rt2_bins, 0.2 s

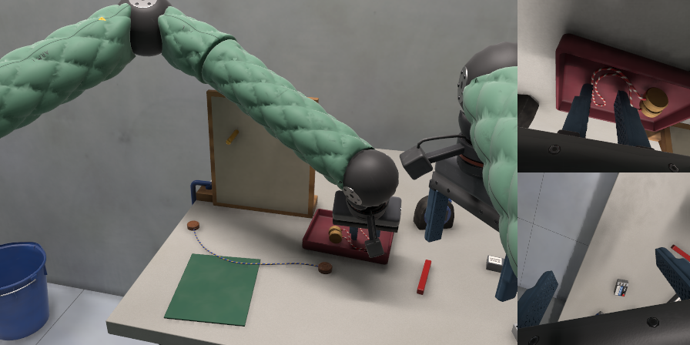R 807 -157 203, 0 0 -100, 0 100 0, 110. L 876 150 27, 31 43 -85, -81 59 0, 26. Camera 404 -519 565, 32 83 -45, 93 -37 -1

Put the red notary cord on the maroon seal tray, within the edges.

0 128 128 128 128 128 128 0 124 123 139 128 128 128 175
